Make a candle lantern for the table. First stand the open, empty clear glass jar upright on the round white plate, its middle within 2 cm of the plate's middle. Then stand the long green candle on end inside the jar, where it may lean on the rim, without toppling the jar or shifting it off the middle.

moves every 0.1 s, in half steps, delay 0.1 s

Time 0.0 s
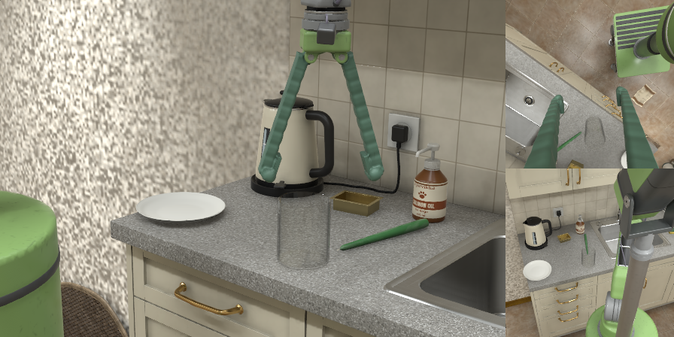C515 R527580549500600500400500492140e449449520

hold
R499504511503504499500
R496508527505508498500
R495514548510514498500
R493520565512518497500
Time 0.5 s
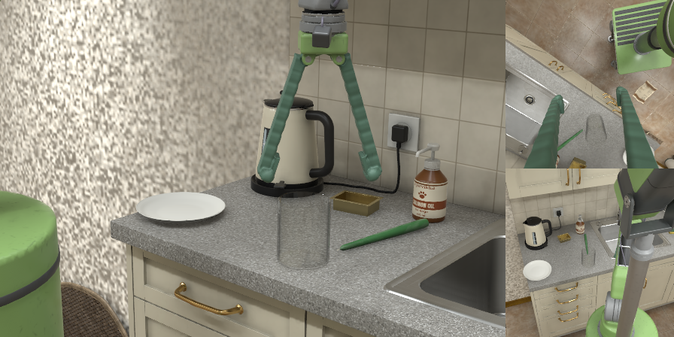C515 R526582555501600504400501499140e449450521

R491526580514522498500
R490528591519526498500
R490528595520528496500
R490528595520528494500
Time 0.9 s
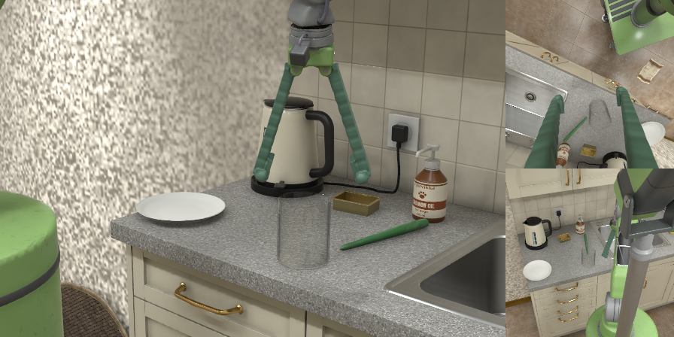C515 R525588574505599515402503518140e449452527

R490528595522528495500
R490528595521528497500
R491526589520526496500
R492526578518524495500
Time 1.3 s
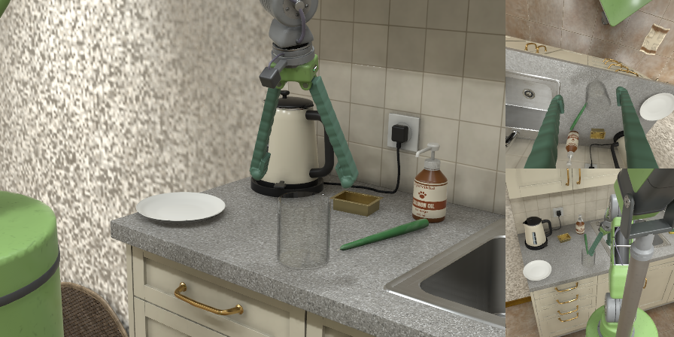C515 R523595595513595527408502539140e449454533

R493518561515518496500
R496512545510512498500
R498508528507508499500
hold
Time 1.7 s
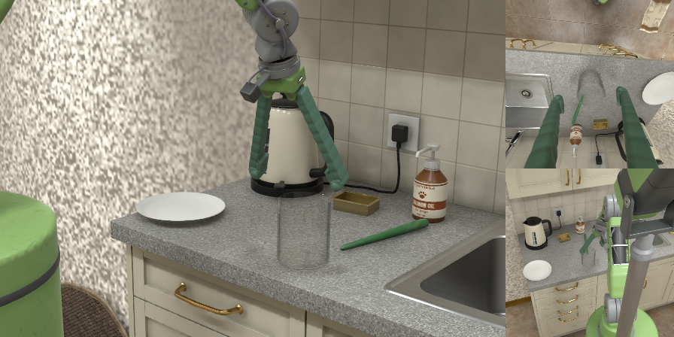C515 R522598606518593532413500549140e449456538

hold
hold
R502502501
R502514505
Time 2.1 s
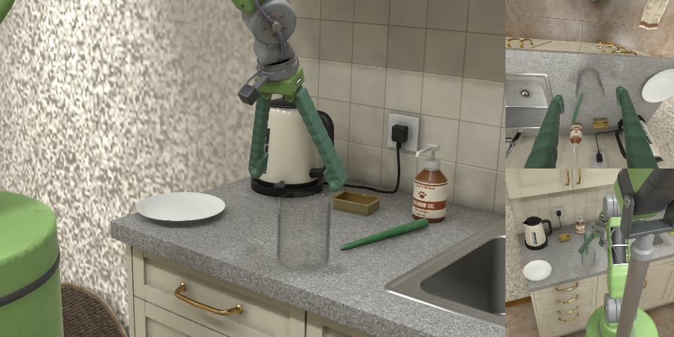C515 R522598606518593533413500549140e449456538

R505528509
R509544513
R511558519
R513560519
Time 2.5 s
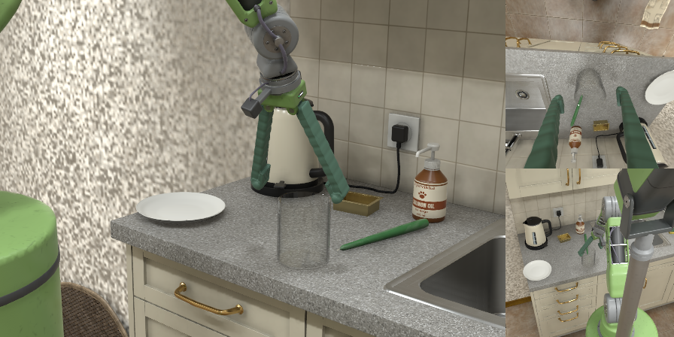C515 R523607609518593533413500549140e454462542

R511558519501500498460
R508544515501500498460
R506530512500500500460
R504514506
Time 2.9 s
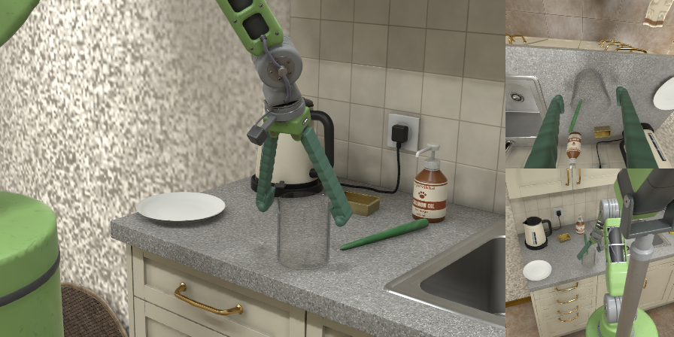C515 R525617612518593532413500549139e459469547

hold
R500500500501500498460
R500500500500500500460
R500500500500500500460
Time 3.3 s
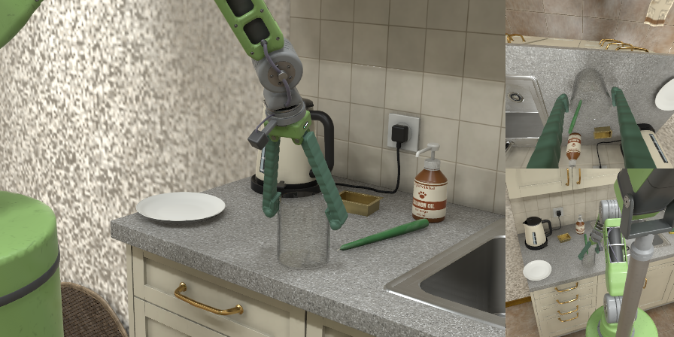C515 R525618612518593533413500549109e459469547

R500500500500500500460
R500500500500500500490
R500500500500500500490
R500500500500500500490
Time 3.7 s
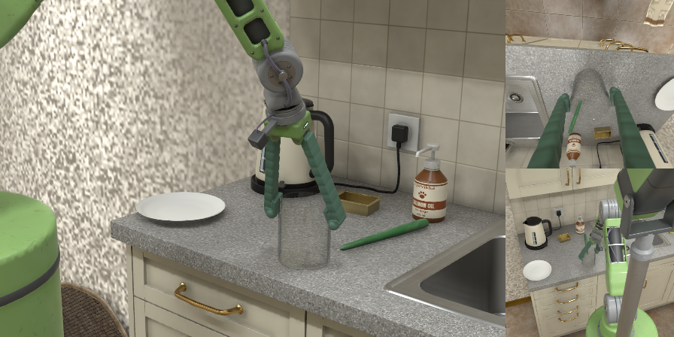C515 R526618612518593533413500549108e459469547

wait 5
R497482501
R493462506500498500500
R486444515500494500500
R477438525500492500500
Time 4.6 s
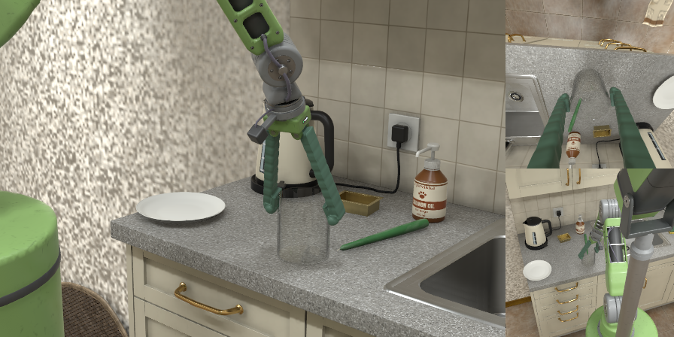C515 R524613613518593533412500548108e456465546

R462448537500490500500
R449460551500488500500
R440476562501486498500
R432490569502484501500
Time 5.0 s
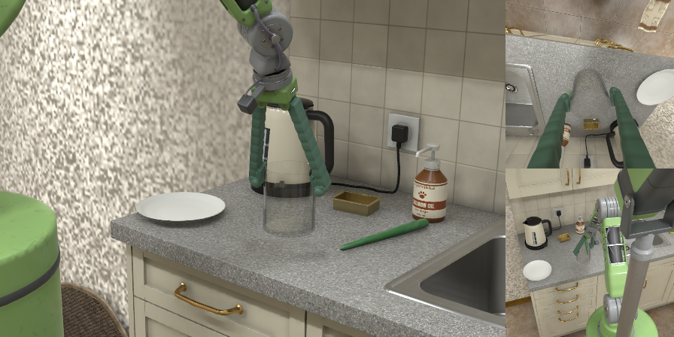C515 R515603623515593534408501540108e448461548

R426496571502484501500
R426496571502484501500
R426496571502484501500
R428496572502482501500
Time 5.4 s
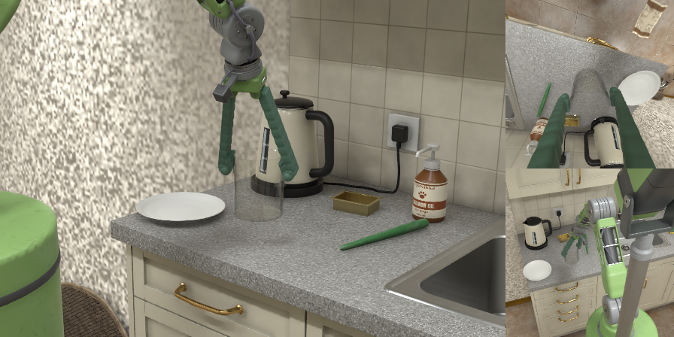C515 R499602638511593536404501529108e442462555

R428496572502482501500
R428494572502484501500
R428494572502484501500
R429498570500484500500
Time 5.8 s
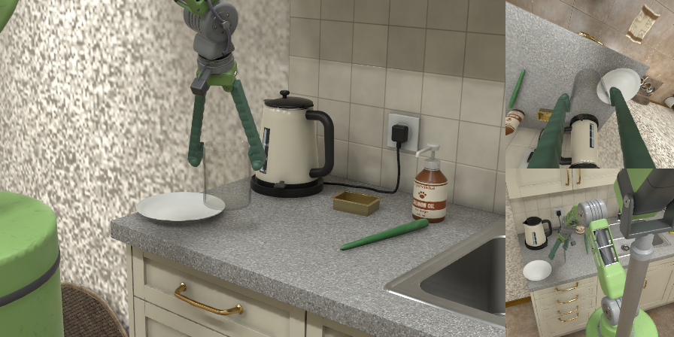C515 R483602655506593537401500516108e436465563

R429504570502484501500
R430510569502486501500
R439518559502488501500
R448524553502490501500
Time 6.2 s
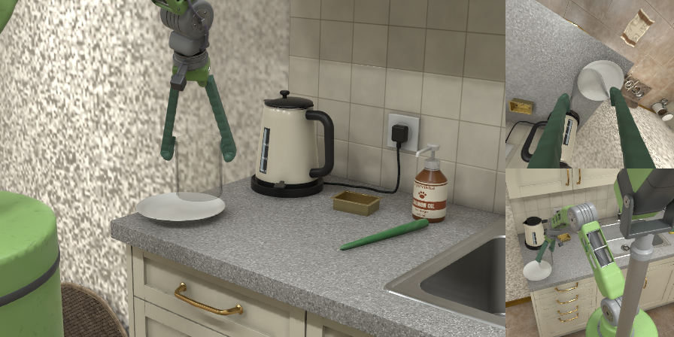C515 R468604670502593537400500505108e430470572

R461522539502492501500
R475516524
R488506512502498501500
hold
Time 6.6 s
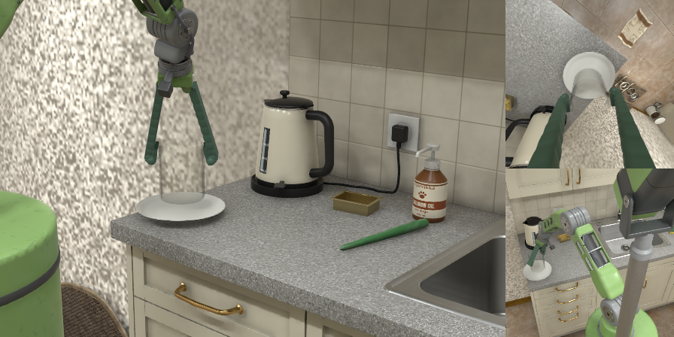C515 R460609678500593537400500501108e429475576

R501498498
hold
hold
hold
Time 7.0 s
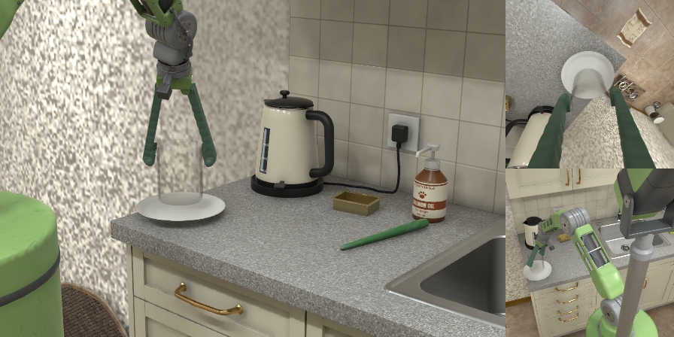C515 R460609678500593537400500500108e429475576

R500504500
R500510500
R500516500
R500518500
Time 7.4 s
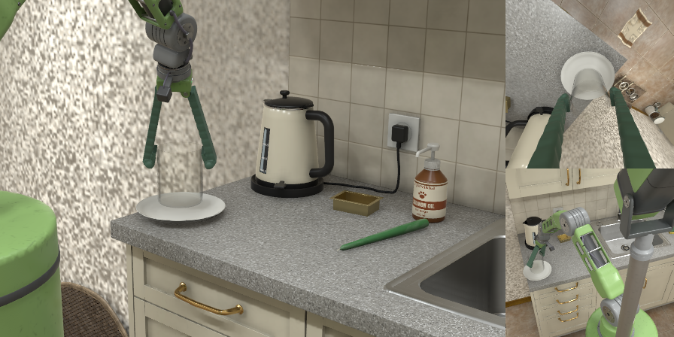C515 R460611678500593537400500500108e429476577

R500520500
R500520500
R500516500
R500510500
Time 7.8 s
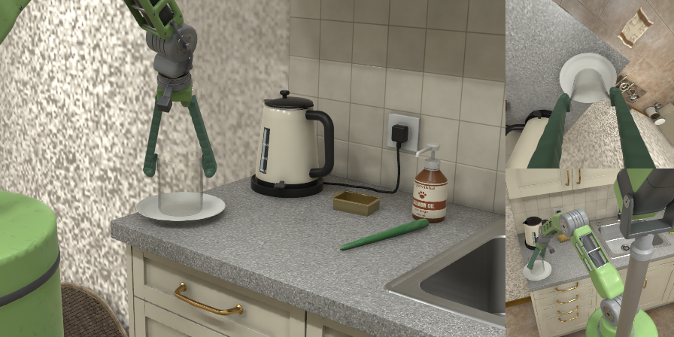C515 R460616678500593537400500500108e430479579

hold
hold
R500500500500500500527
R500498500
hold
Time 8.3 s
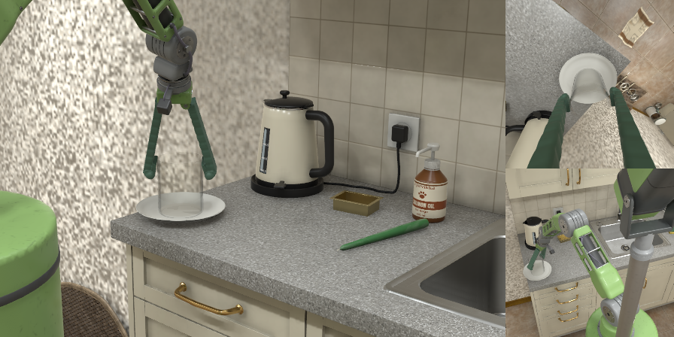C515 R460616678500593538400500500108e430479579

hold
hold
hold
hold
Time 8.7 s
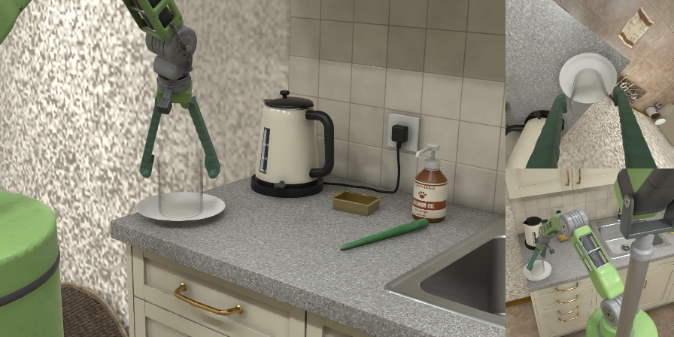C515 R460616678500593538400500500133e430479579

hold
R500480496
R502458492
R508442484500502500500
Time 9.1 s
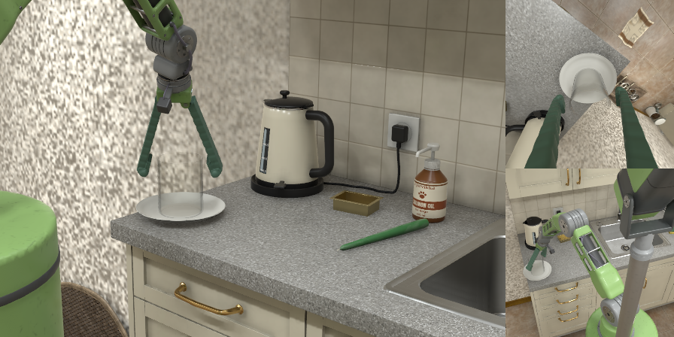C515 R460613678500593538400500500135e429475577

R520438476497506501460
R542444471497512501460
R560458467497516501460
R581476461497522501500
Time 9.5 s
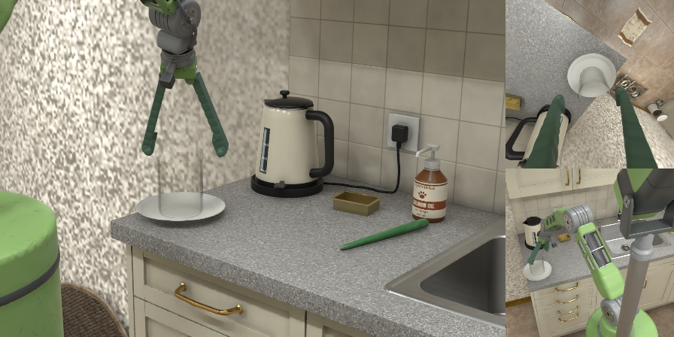C515 R467601672502593537400500507135e431468570

R593488458496526503500
R599496459497528501460
R599500459496528500460
R598510458496528500460
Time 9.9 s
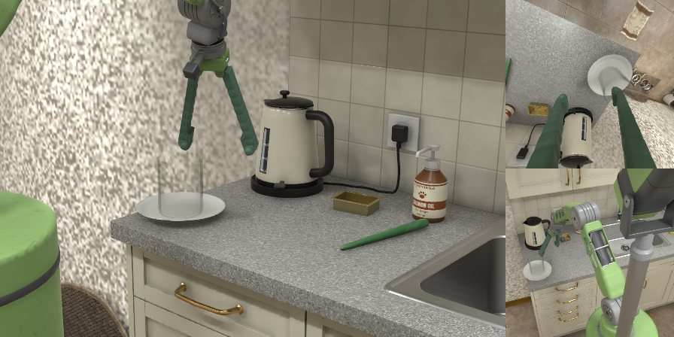C515 R487598663508594534404498526109e439469566

R597520460496528500460
R595528459496528498460
R593534458498528499460
R592536460498526499464
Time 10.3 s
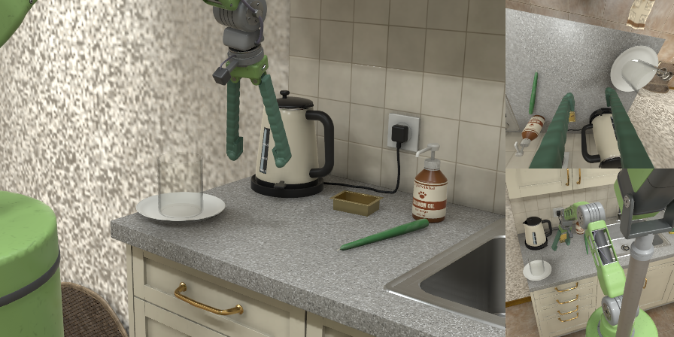C515 R509603654513595529411498546076e448475565

R592538460496526498500
R592538460496528498500
R592538460497528501500
R595538459497526501500
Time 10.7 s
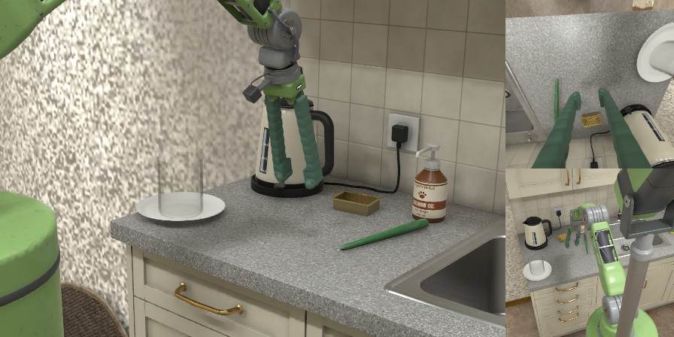C515 R529611644518595524423499563045e458485564

R594536461498526499500
R586534463498524499500
R575530467498522499500
R559524475497518496500
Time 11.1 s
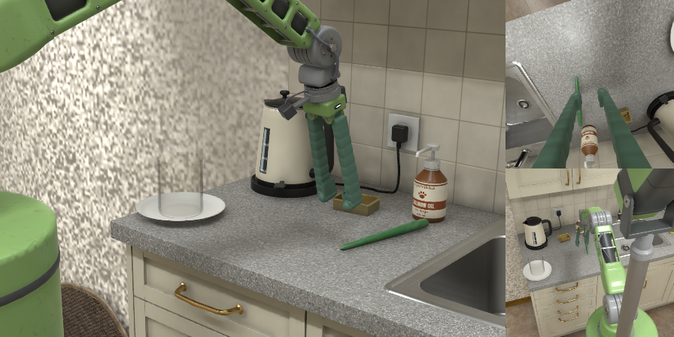C515 R549619636520596519436499577044e468498563

R539516483499512497500
R518508491
hold
R500500500
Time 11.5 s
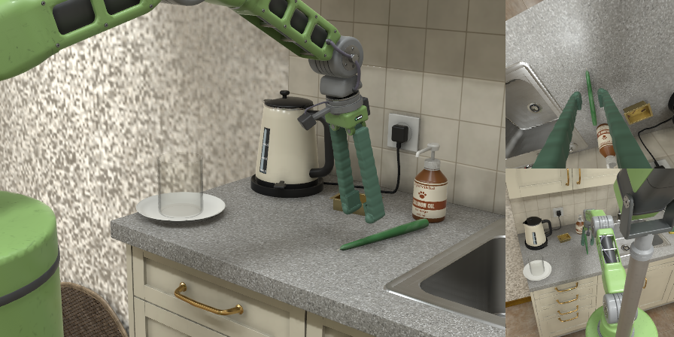C515 R556622632522596516442499581044e471502563

hold
hold
hold
R501510503
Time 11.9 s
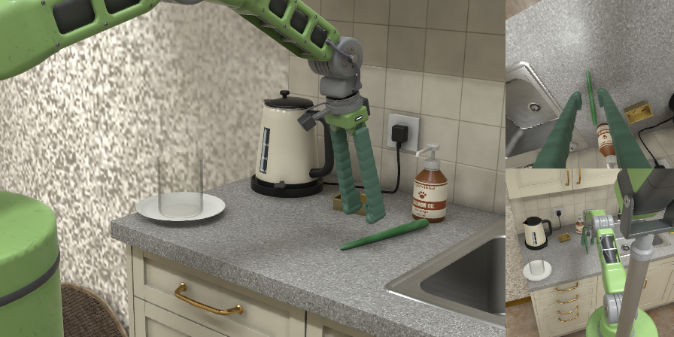C515 R556622632522596516442500581044e470502563

R505520504
R508534506
R510540507
R510544507
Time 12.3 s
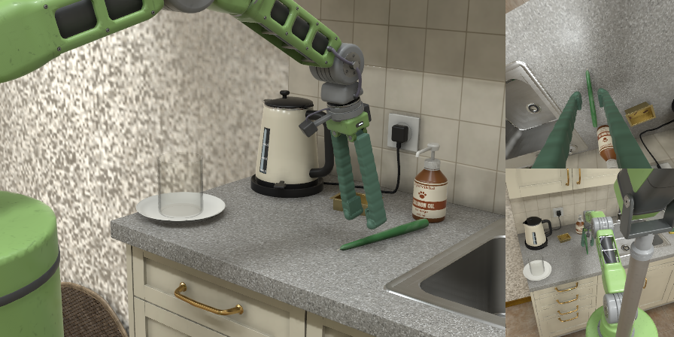C515 R557628633522596516442500581044e472509564

R510542507500502500460
R508534506500502500460
R505522504501500498460
R501510503
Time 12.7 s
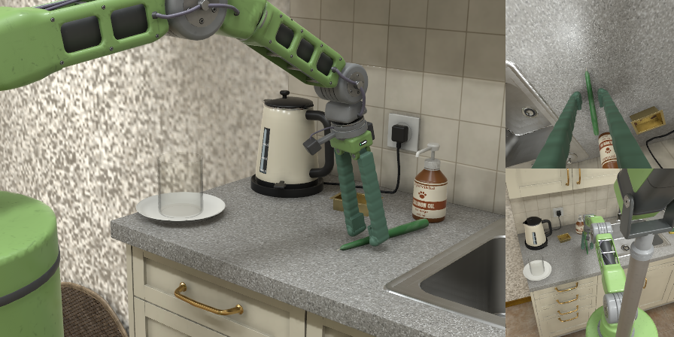C515 R559636635522596516442500582041e473517565

R502502501501500498463
R500500500500500500500
R500500500
hold
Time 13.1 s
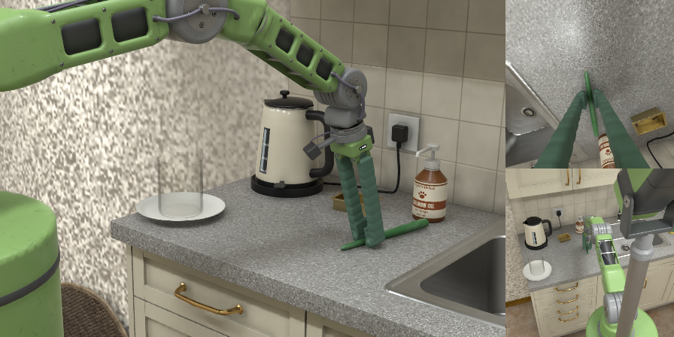C515 R559637635522596516442500582013e473517565

hold
hold
hold
R496482500501502503500
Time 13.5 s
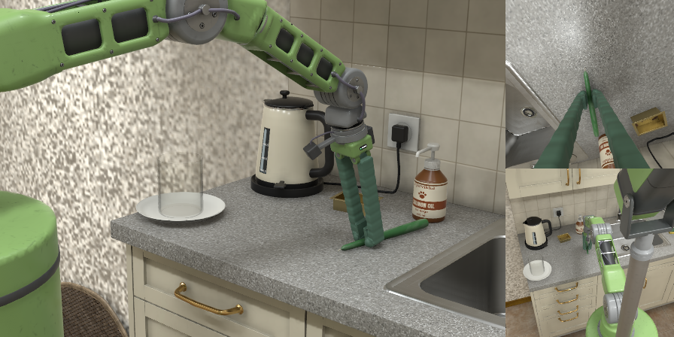C515 R559637635522596516442500582012e473517565

R489462499499506506500
R477444498499510511500
R459440498501512516500
R437434497501514521500
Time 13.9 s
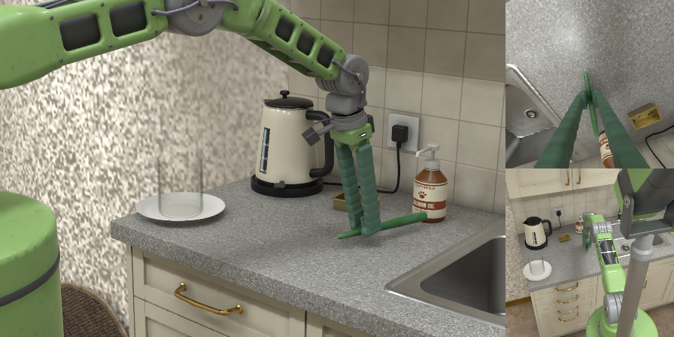C515 R556628635518597515447496585012e472509564

R423436494500518522500
R415438497500520524500
R410440497501520527500
R411440500500520529500
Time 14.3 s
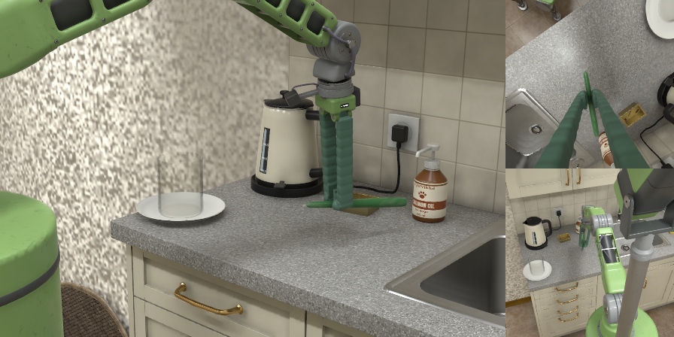C515 R538614634504599515461488591012e467495563

R412440504500520529500
R411440511500522529500
R410440513501522529500
R410440517501522529500
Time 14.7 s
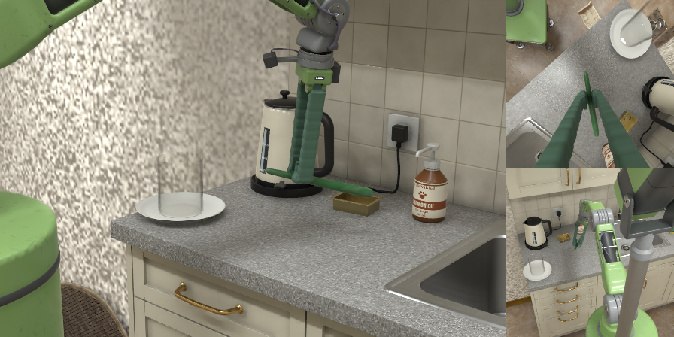C515 R519600636487598516479481596012e462485561

R413442521501522529500
R415444526501522531500
R417444531501522531500
R418444537501524529500
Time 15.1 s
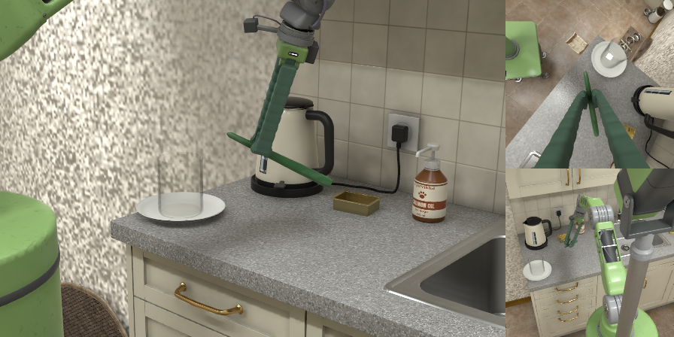C515 R500588641469593521500478598012e458480560

R420446542501524529500
R424450544503524530500
R429454548503524530500
R429454551503522530500
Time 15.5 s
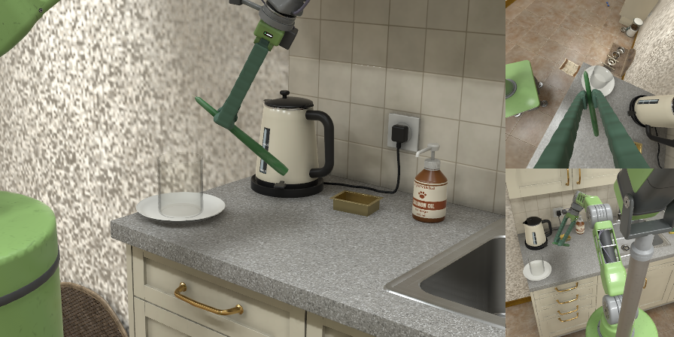C515 R482576650455584529523479595012e455477561

R431456556501522529500
R436462560501524529500
R439466564501524529500
R441468569504524529500
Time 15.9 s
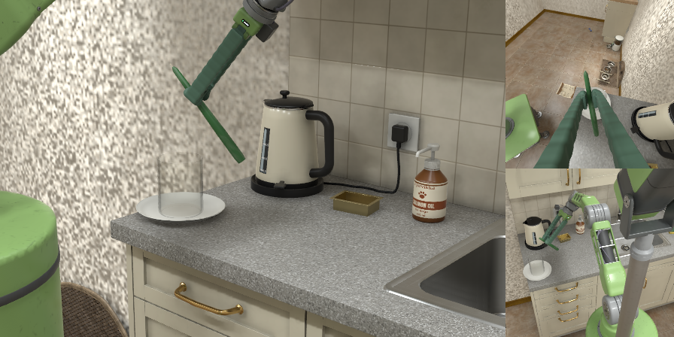C515 R468567663443573539543486589012e452477564

R443470573504524529500
R450476569503522526500
R457480562502520523500
R468486549502516519500
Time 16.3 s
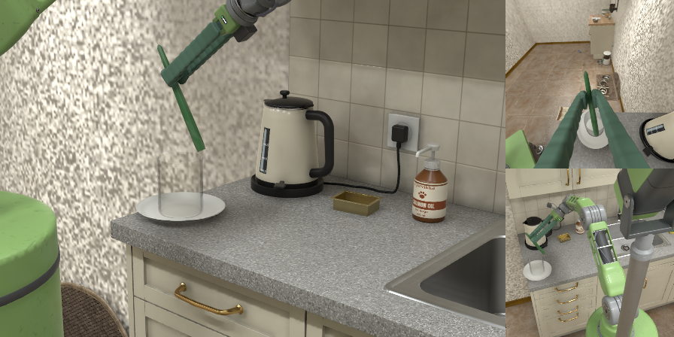C515 R456561678437560550559496580012e450479567

R477490534501510512500
R490496515501506507500
hold
R501500498
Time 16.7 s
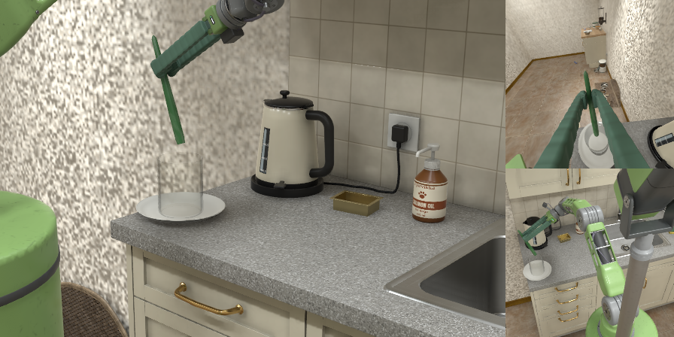C515 R451559685436554554565500576012e449480569

hold
R499502502
R500518500
R500540500498500499500
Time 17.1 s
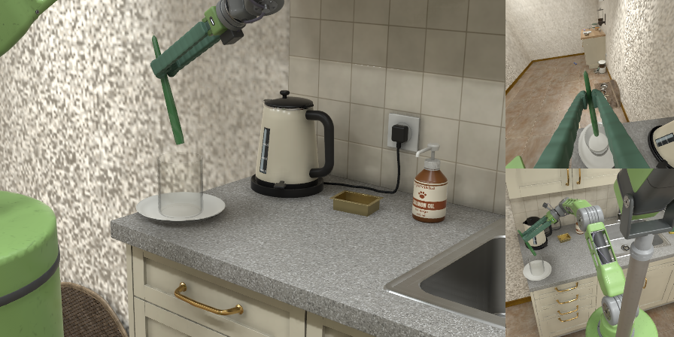C515 R451559685436554555565500576012e449480569

R501562503
R501578503
R499588502500502500500
R499590502498502499500
